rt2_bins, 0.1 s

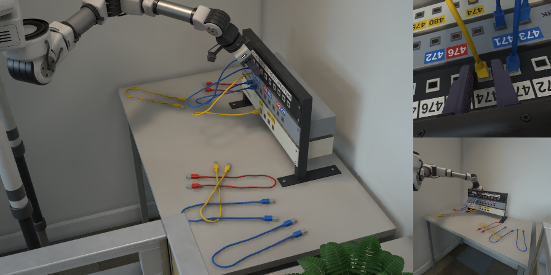R 913 12 244, 56 -1 -83, 3 100 0, 24. Base. Camera 298 -1448 1111, 23 78 -58, 95 -31 -4

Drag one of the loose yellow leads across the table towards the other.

0 125 128 132 128 128 128 198 128 128 128
